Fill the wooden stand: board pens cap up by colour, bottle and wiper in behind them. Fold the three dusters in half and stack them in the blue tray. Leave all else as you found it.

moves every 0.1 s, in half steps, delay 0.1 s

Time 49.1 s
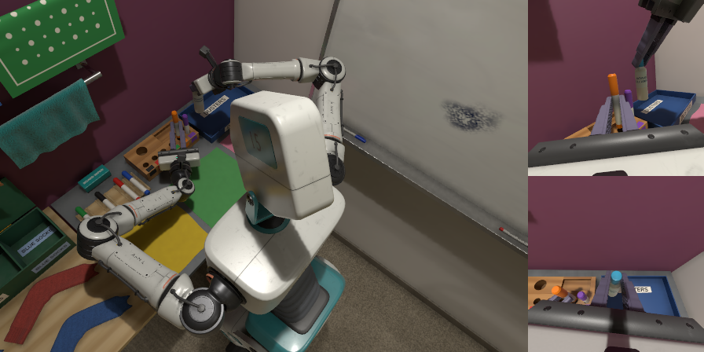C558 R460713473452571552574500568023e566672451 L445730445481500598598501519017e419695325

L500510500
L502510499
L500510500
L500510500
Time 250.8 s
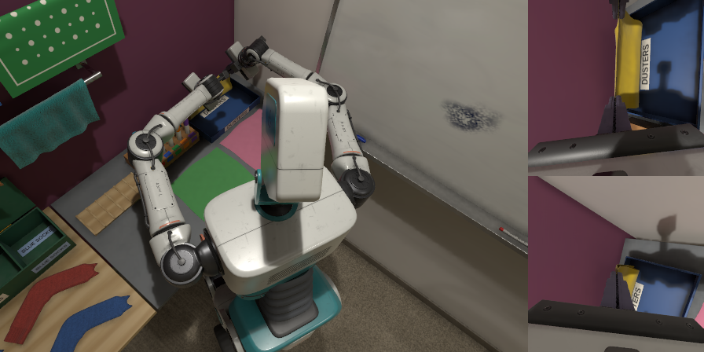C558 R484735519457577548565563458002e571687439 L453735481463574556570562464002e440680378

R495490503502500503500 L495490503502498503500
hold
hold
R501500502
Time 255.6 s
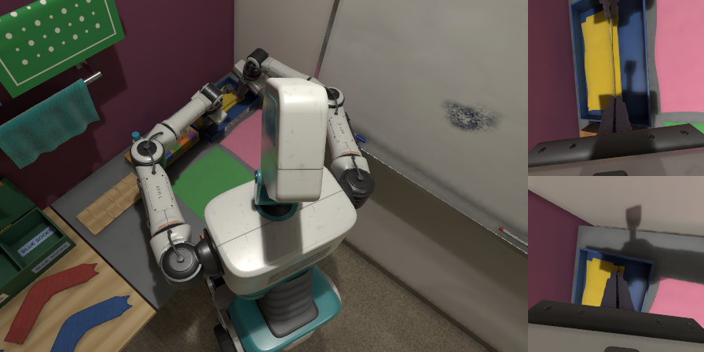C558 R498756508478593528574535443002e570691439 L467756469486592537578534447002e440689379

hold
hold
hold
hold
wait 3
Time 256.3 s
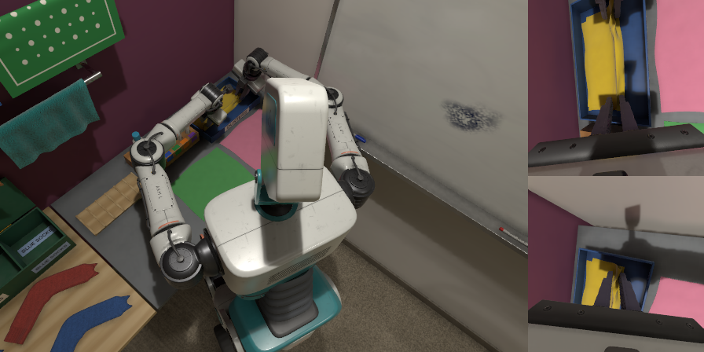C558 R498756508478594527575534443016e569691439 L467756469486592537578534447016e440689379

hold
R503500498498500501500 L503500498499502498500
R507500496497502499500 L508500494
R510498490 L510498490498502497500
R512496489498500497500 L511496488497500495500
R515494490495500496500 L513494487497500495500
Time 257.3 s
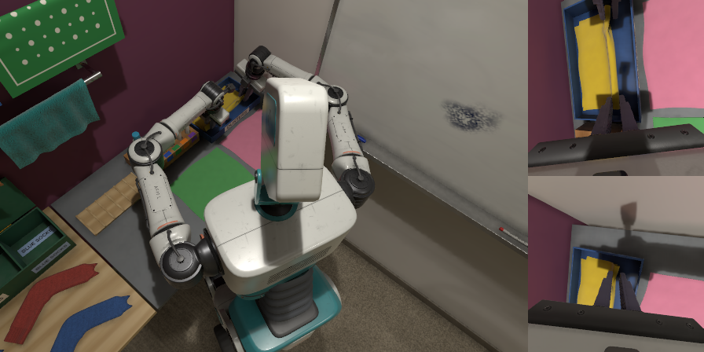C558 R503753504481595524575530441016e573689440 L472753466490594534578528444016e439688379

R505474497 L504474495499500498500
R505476497499500498500 L505476497
R504480495 L505480497499502498500
R502484496499500498500 L503484498
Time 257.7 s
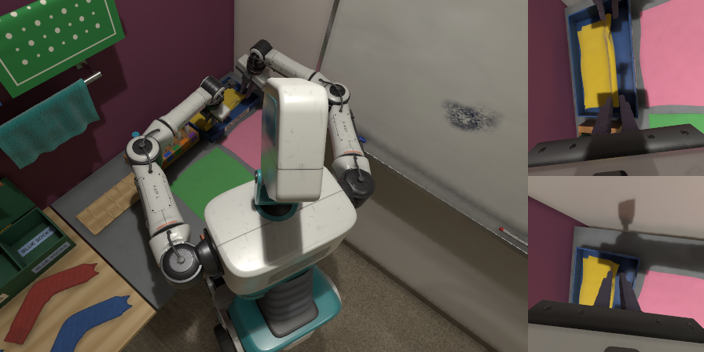C558 R504748503482596522575528441016e573686439 L473748465492594533578527444016e439685378

R503486498 L502486499499500498500
R502488499499500498500 L502490499
R503492501 L502492499
hold
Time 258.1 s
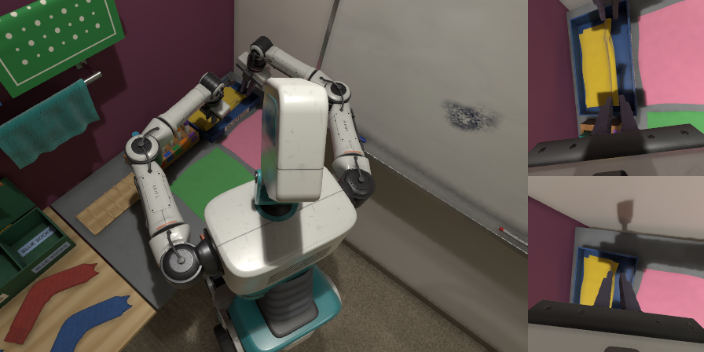C558 R505745502483596521576526440016e573685439 L473745464493594532578525443016e439684378

R500500500
hold
hold
hold
Re499484498
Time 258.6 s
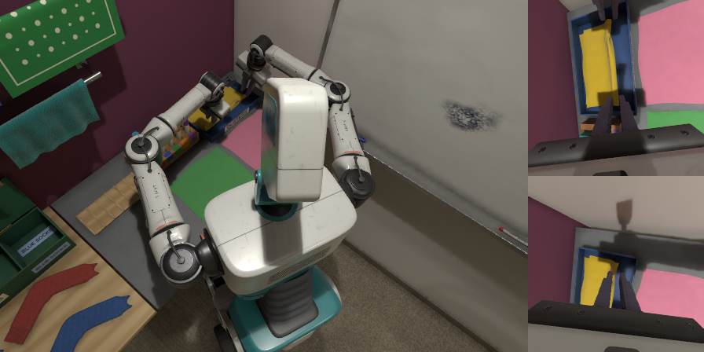C558 R505744502484596521576526440016e573685439 L473744464493594532578525443016e439683378

Re499472496
Re497468495
Re498470494
Re494470494
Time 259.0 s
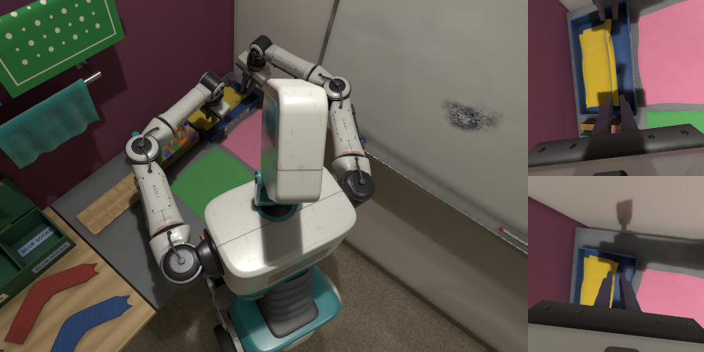C558 R505744503484596522576526440016e572680439 L473744464493594532578525443016e439684378

Re493470493
Re490470492
Re491478494
hold
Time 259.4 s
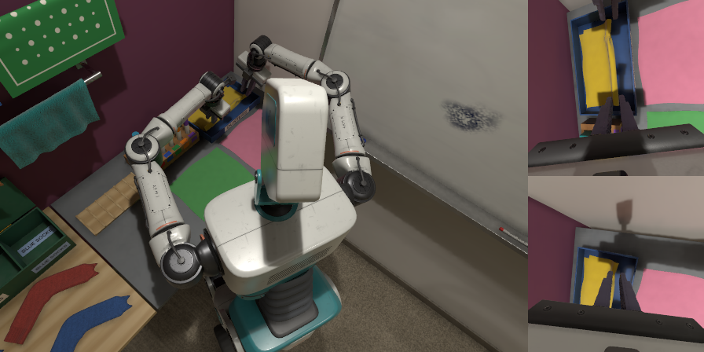C558 R505744503484596522576526440016e571673437 L473744464493594532578525443016e439683378

hold
R507498493499500498520 L508500494497500499520
R515498487496500498500 L515498487496500498500
R525498480495500496500 L525498480495500496500
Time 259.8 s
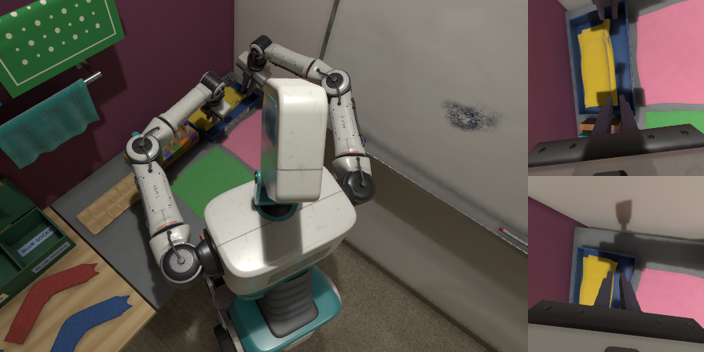C558 R505744502484596521576526440016e571672437 L474744464493595531578524443016e439683378

R531500471494500494500 L531498474492502496500
R540498466493502493500 L541498468489502495500
R546498461490502492500 L546498461489502495500
R550502459490500492500e537482494 L550502459489502495500
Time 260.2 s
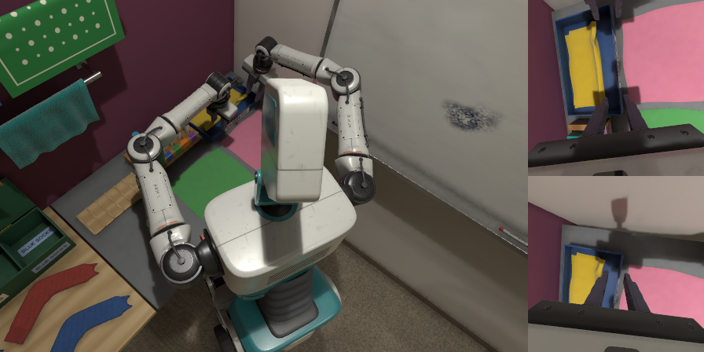C558 R513744495489598516577519438036e577669436 L482744457497597525578518441036e440683379

R550506459490500492500 L550504459488502493500
R550508459490502492500 L550508459490502492500
R550512459490502492500 L548512460491502494500
R550514459491500494500 L548514460491502494500
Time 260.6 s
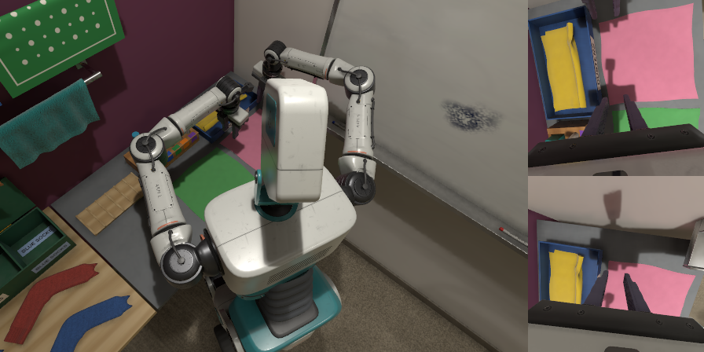C558 R524745486494599509577511437036e586666435 L493745448502598518578510438036e442683379

R550514459491500494500e545510496 L550514459491502494500
R548514460493500493500e541512496 L548516460491502494500
R546518461493500493500 L546516464492502496500
R538522470494500494500 L538522470493502497500
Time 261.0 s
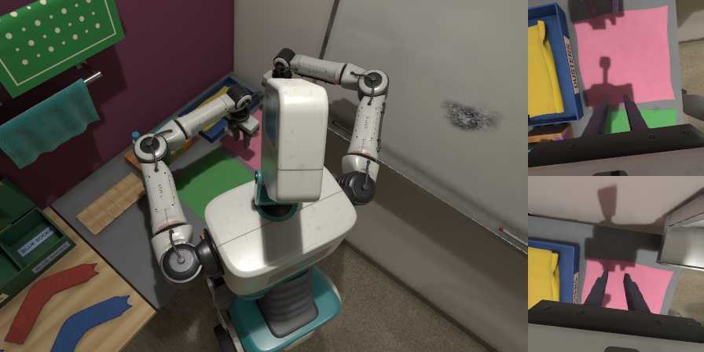C558 R534748478498600504577504436036e596667434 L503748440506599512578503437036e444685380

R528528477 L528528477496500498500
R519530482 L520530484
R514528488 L514526488499500498500
R510522493e514524503 L510522490
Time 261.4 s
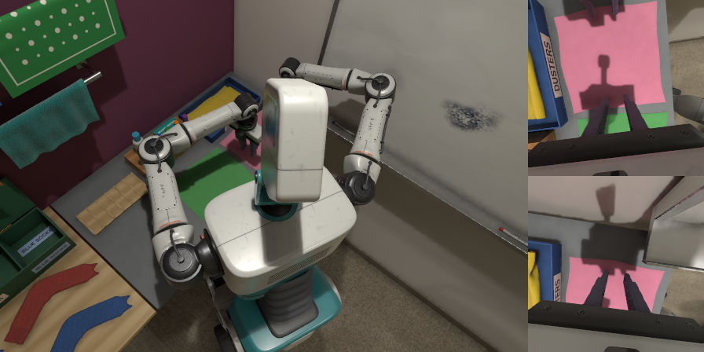C558 R541755472501600502577501436036e602669433 L510754434507599509577500437036e446688381

R507516496e511522502 L507516496
Re506510501 L503508498
hold
hold
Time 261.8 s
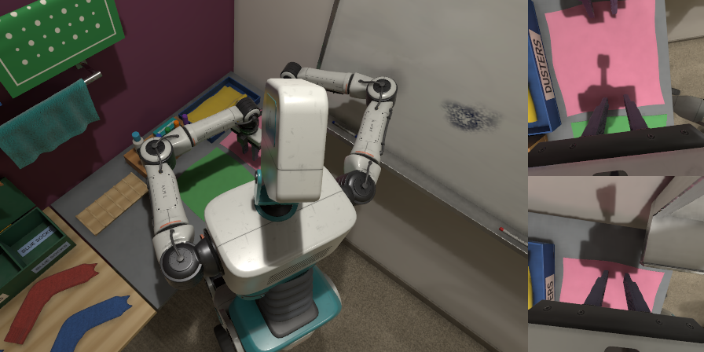C558 R542757471501600502577501436036e605673433 L511757433508599509577500436036e446690381

hold
R502506499 L500506500
R501516497 L500512500
R502524499 L500514500
R502526499 L502514499
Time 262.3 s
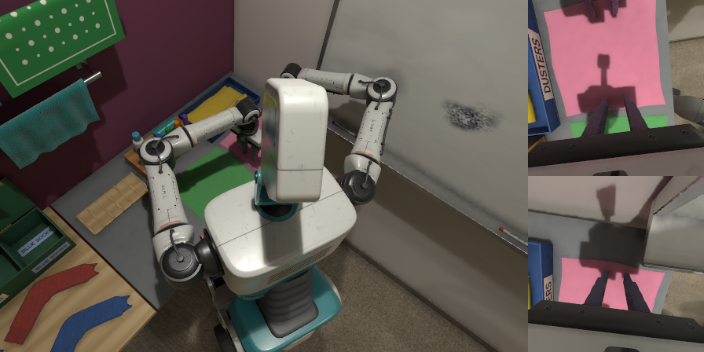C558 R542759471501600502577501436036e605673433 L511758433508599509577500437036e446691381

R502522499
R503518498
R502516499
R502512499 L499504503
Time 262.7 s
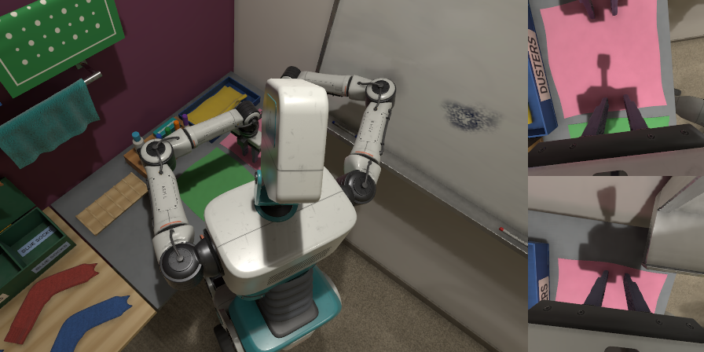C558 R542761471501600502577501436036e605674433 L511760433508599509577500437036e446692381

R502510499 L499506503
R502508499
L500502500
hold
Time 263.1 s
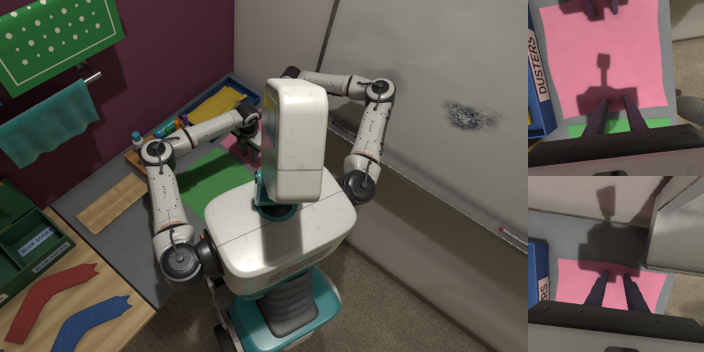C558 R542761471501600502577500436036e604674433 L511761433508599509577500437036e446692382

hold
R502508499500500500493 L500500500500500500493
L501502502
R502506499 L501504502
L500506500
L500506500500500500493
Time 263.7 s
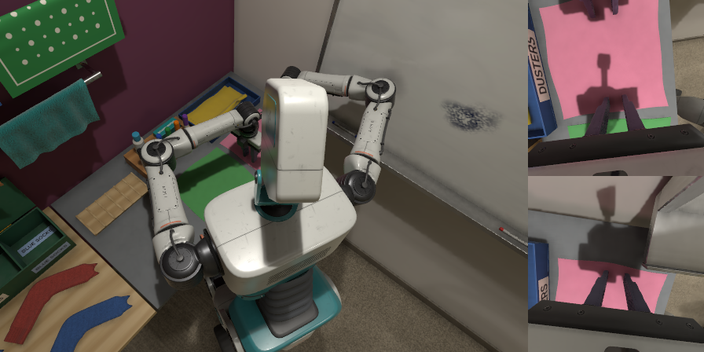C558 R542761471501600502577501436036e605674433 L511761433508599509577500437030e446692382

R500508500498500501493
R500506500 L500506500500500500495
R500506500500500500494
L500508500
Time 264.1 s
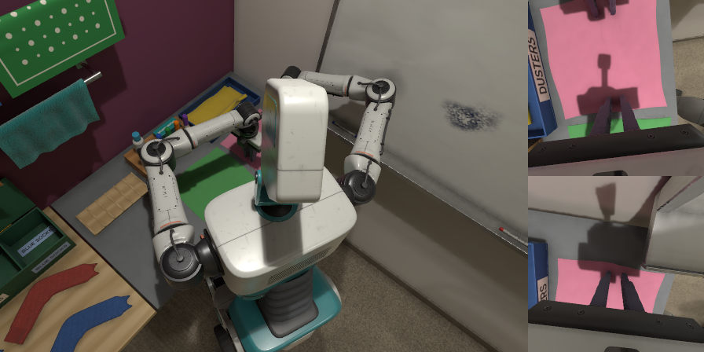C558 R542761470501600501577500436019e605675433 L511761433508599510577500437019e446692381

hold
hold
L500506500
hold
hold
L500508500
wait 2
R500506500500500500493 L500508500498500501493
hold
L500506500
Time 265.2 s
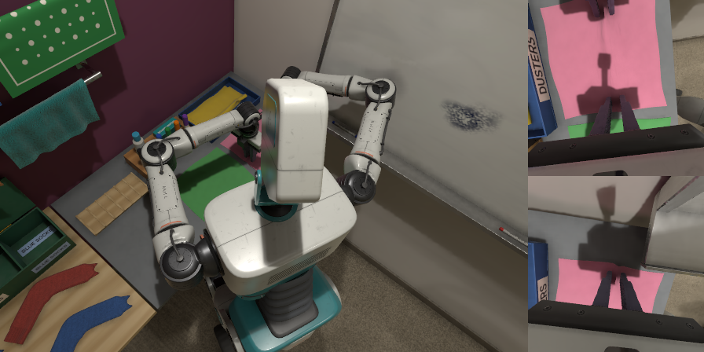C558 R542761470501600502577500436019e605674433 L511761433507599509577500437019e446692382

R500508500500500500494
R500506500 L500508500499500498493
R500506500500500500497
L502508499500500500496
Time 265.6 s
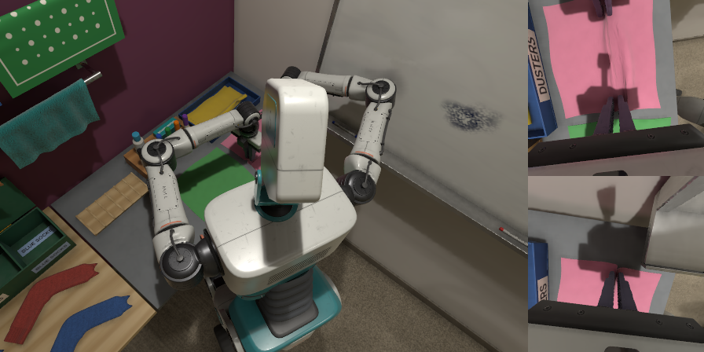C558 R542761470501600502577500436008e605674433 L511761433508599509577500437011e446692382

R501506502500500500497
L501508497500502500497
hold
L499506498497500499500
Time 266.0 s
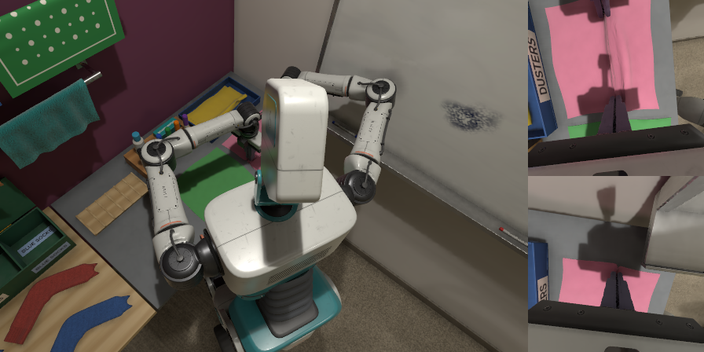C558 R542761470501600502577500437003e605674433 L511761433508599510577500436002e446692382

L499508498
hold
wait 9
R499496503500502500500 L497500499
R501486504 L496488498501502502500
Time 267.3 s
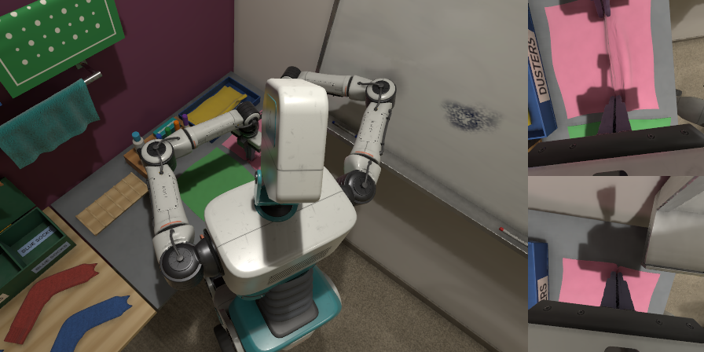C558 R542761470501600502577500437003e605674433 L511761433508599509577500436002e446692382

R499470506503502501500 L494472499
R497456507 L494458502503500501500
R496444508504500499500 L495448503504498502500
R494436509506498501500 L493440504
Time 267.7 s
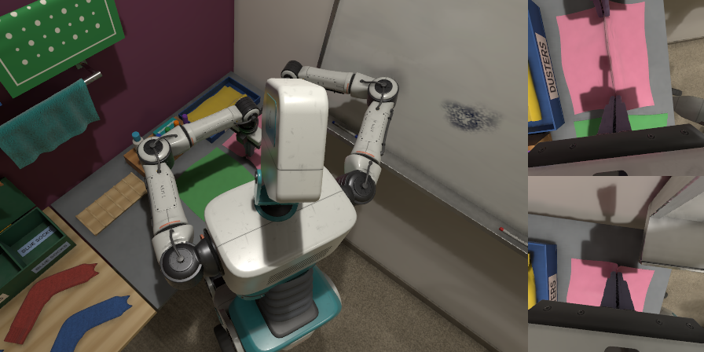C558 R542754471500600503576502436003e605673432 L510754434508599512577502436002e445689381

R494434509506498501500 L493434504504498502500
R492434510506500501500 L492434506505498504500
R491434511508500504500 L488436508506498506500
R487434513509498506500e504472488 L487438509507498507500
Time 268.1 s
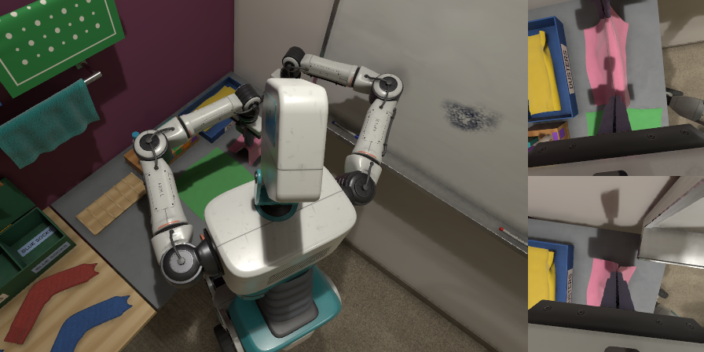C558 R540740473498600507577506436002e606668431 L509739435505599516578506438002e445681380

R487436516510498508500 L485438513510498508500
R483436518513500508500 L481440515511498509500
R480442521514500510500 L476446518512496511500
R475448527513498513500 L474452522513496513500
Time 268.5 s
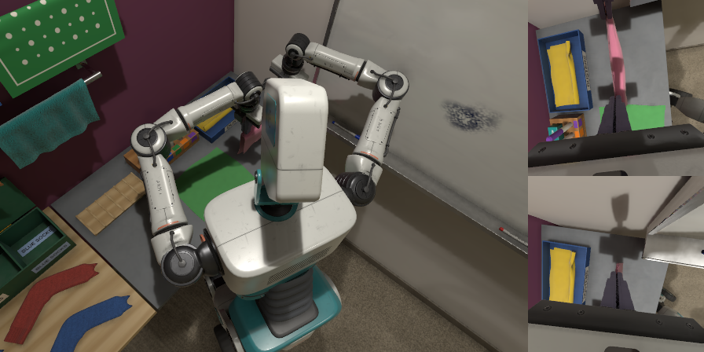C558 R536726476492599515577516438002e607663429 L505726438499597524578515440002e445673379

R466460532513498513500 L464462529513496513500
R460468537516500513500 L458470534515496512500
R459478535515500512500 L455478533515496512500
R464482532514500510500 L460484530512496511500
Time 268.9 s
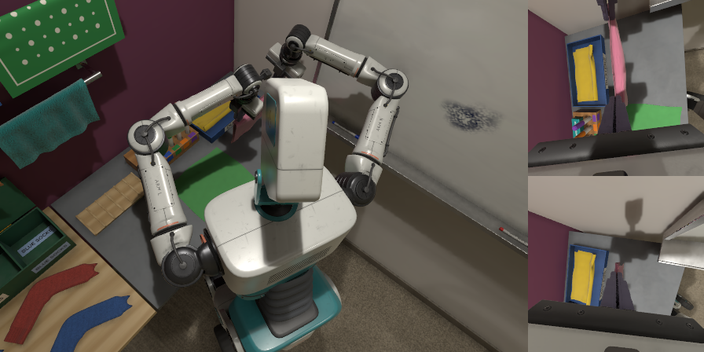C558 R528718483482595524575529441002e605662429 L497718445490593534578528445002e445667377

R469486529513498508500 L467490527511496509500
R476488526510498508500 L472492523510498508500
R482492520507500507500 L480494516506498506500
R487494513506500506500e496492498 L483496511503498505500
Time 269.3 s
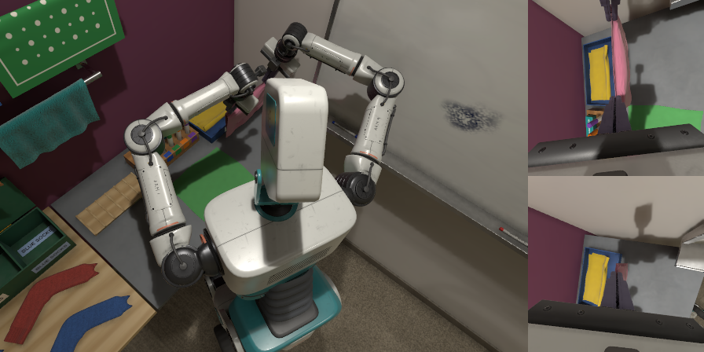C558 R522715488477592530574537444002e603662430 L491715450485590541577537448002e444665376

R494496509e499496498
Re500498500 L496500501501500502500
R501500502
hold
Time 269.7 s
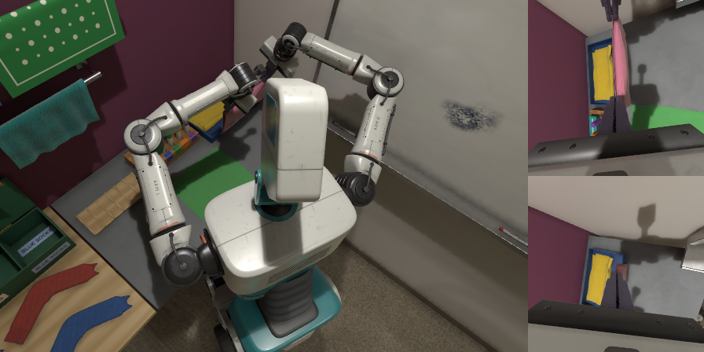C558 R521714490474591532573540445002e602661430 L490714451483589543577539450002e443665375

R501500502
hold
hold
hold
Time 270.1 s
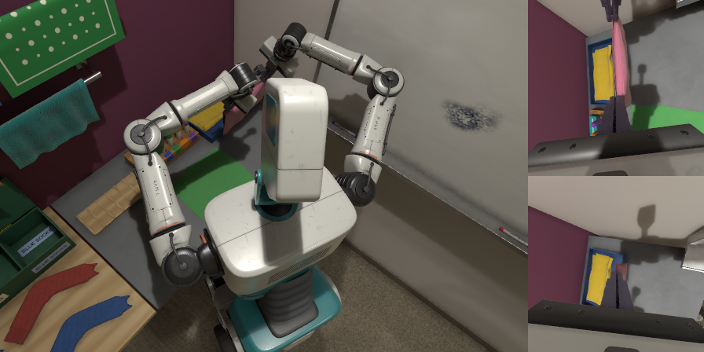C558 R520715490474591532573540445002e602661429 L490714451483589543577539450002e443665375

hold
hold
hold
hold
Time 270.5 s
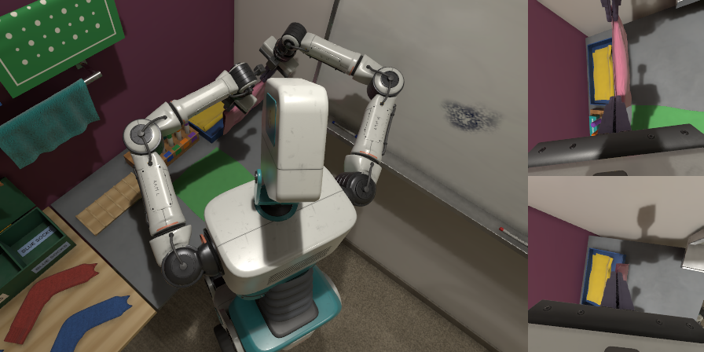C558 R520715490474591532573540445002e602661429 L490714451483589543577539450002e443665375

hold
hold
hold
hold
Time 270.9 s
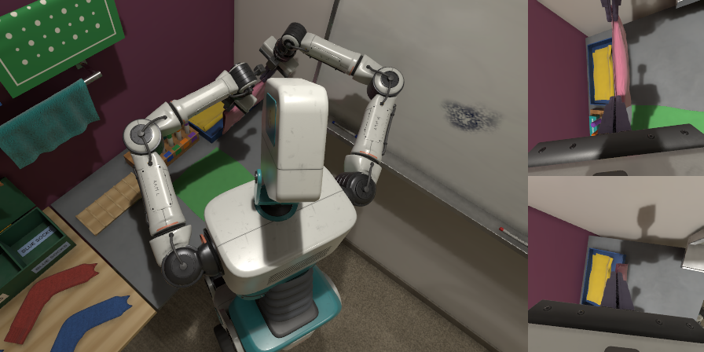C558 R520715490474591532573540445002e602661429 L490714451483589543577539450002e443665375

hold
hold
R494498506503500501500 L492502506501498502500
R485498513505500504500 L483502514503496505500
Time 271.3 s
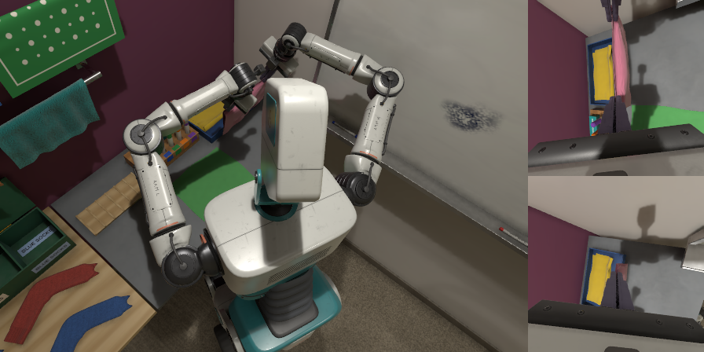C558 R520714490474591533573540445002e602661429 L489714451483589543577539450002e443665375

R476498521508500504500 L473502521504496507500
R469496529510500508500 L467502527507498507500
R459496535511498509500 L458500534511496509500
R452498540512498511500 L449498539511496512500
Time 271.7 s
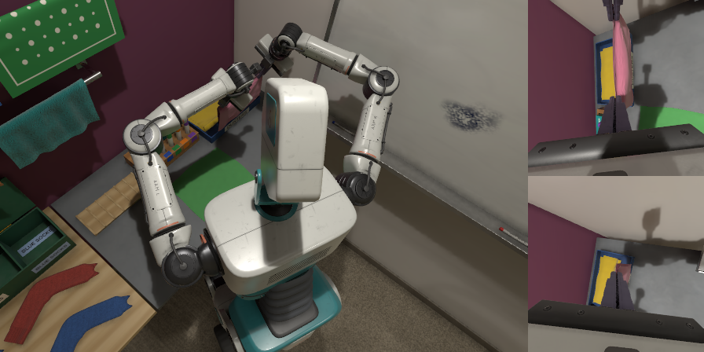C558 R514714495470588537572547448002e599661431 L483714457477586547576545454002e443665375

R450498544513498513500 L446498541512496514500
R450496544516498513500 L444498543513496513500
R449496542516498513500 L444498543513496513500
R449496542515498514500 L446500541512494514500
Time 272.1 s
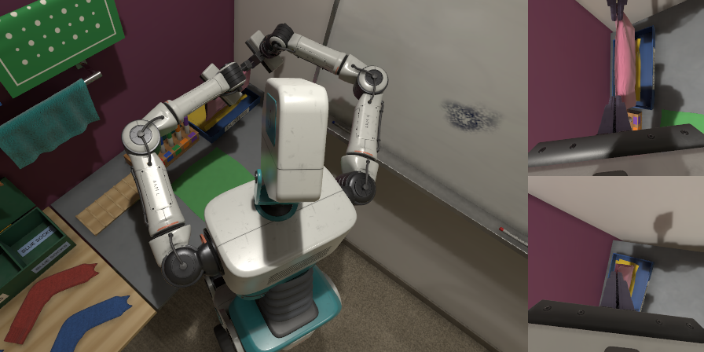C558 R503713504462581545568558455002e593664433 L472713466468578553573556461002e442665375

R450496544513498513500 L446500541512494514500
R451498545513498513500 L449500542513494513500
R448498545513498513500 L448502540513494513500
R448500545513496513500e461516507 L448504540511494512500
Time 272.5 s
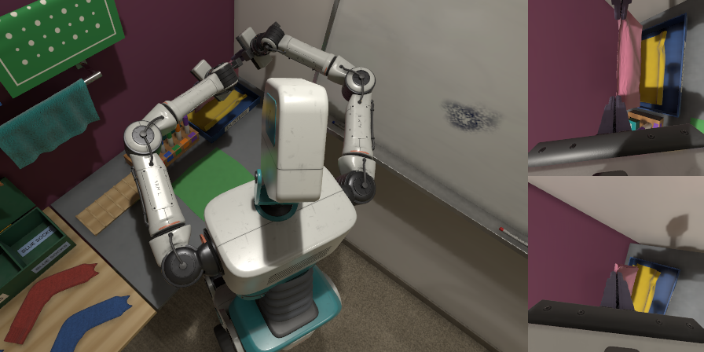C558 R491713513453572551563568462002e586667436 L460713475459570559569566469002e442667376

R449500546513496513500 L448504540511494512500
R451502545513496513500 L448504540512494514500
R453506541512498511500 L451508538511494512500
R460512537511498509500 L459516532510494510500
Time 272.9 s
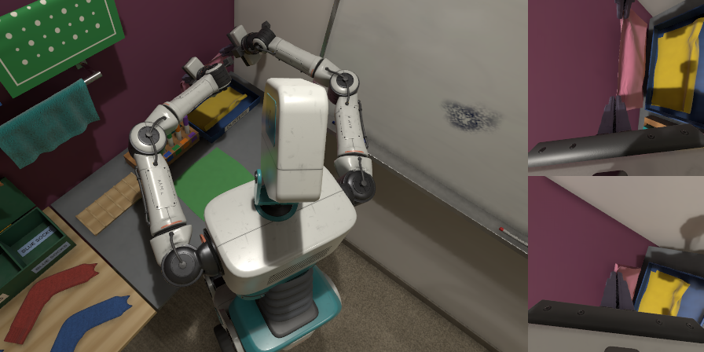C558 R480713522445563555557576470002e576672437 L449714484451561562564574478002e444670377

R476524526507498507500 L473526521506496508500
R490534514 L485536510503498505500
R497536507504500502500 L493540504
R501534504 L496536501
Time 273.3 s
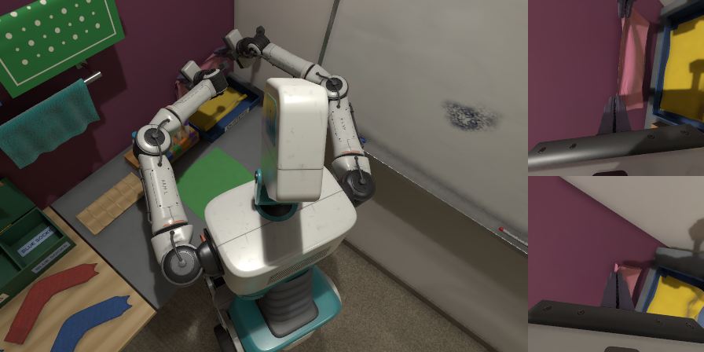C558 R475719527442558557555580474002e570679438 L445720488447556563561577482002e445675379

R504528502 L499530498
R504518502 L499522498
hold
L499506498
